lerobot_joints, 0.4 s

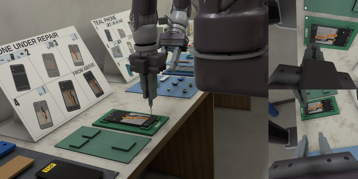R joints 31 39 33 94 48 50 15, 371 -227 118, 0 67 -75, 100 1 1, 32. L joints -40 33 37 91 0 20 126, 347 -49 90, 0 0 -100, 100 -6 0, 12. Torso joints 802. Base. Camera -75 730 428, 49 -80 -34, -87 -49 -9
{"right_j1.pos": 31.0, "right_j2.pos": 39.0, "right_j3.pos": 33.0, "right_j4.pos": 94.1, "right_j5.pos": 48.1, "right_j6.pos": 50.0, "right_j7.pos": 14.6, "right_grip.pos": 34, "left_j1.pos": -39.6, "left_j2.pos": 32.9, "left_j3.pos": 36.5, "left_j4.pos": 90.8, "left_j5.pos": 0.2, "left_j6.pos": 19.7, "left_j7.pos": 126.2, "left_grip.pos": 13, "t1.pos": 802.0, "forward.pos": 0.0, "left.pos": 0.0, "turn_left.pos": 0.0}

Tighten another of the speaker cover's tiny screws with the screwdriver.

{"right_j1.pos": 31.0, "right_j2.pos": 39.0, "right_j3.pos": 33.0, "right_j4.pos": 94.1, "right_j5.pos": 48.1, "right_j6.pos": 50.0, "right_j7.pos": 14.6, "right_grip.pos": 34, "left_j1.pos": -39.5, "left_j2.pos": 33.2, "left_j3.pos": 36.6, "left_j4.pos": 90.6, "left_j5.pos": 0.2, "left_j6.pos": 19.3, "left_j7.pos": 154.1, "left_grip.pos": 0, "t1.pos": 802.0, "forward.pos": 0.1, "left.pos": 0.1, "turn_left.pos": 0.0}
